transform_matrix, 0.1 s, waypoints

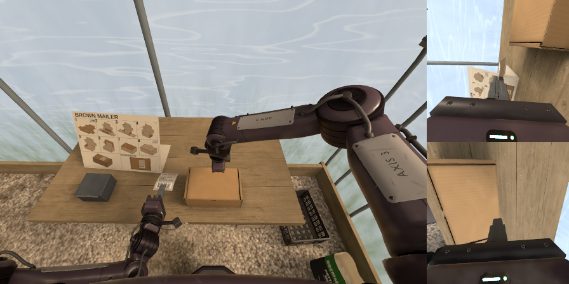R 549 -18 984, 31 -1 -95, 95 -1 31, 0. L 443 203 969, 97 -2 -23, -23 1 -97, 0. Base. Head 0 49. Camera 134 2 1616, 65 0 -76, 0 -100 0
right matrix: 0.013 0.951 0.307 0.549 1.000 -0.011 -0.006 -0.018 -0.003 0.307 -0.952 0.984; gripper: 0.000
left matrix: -0.022 -0.228 0.973 0.443 -1.000 0.005 -0.021 0.203 0.000 -0.974 -0.228 0.969; gripper: 0.000
base: 0.000 0.000 0.000
head: 0.000 0.861

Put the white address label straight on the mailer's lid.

right matrix: 0.013 0.951 0.307 0.550 1.000 -0.011 -0.006 -0.018 -0.002 0.307 -0.952 0.984
left matrix: -0.025 -0.248 0.968 0.448 -1.000 0.006 -0.024 0.143 0.000 -0.969 -0.249 0.971
head: -0.003 0.862
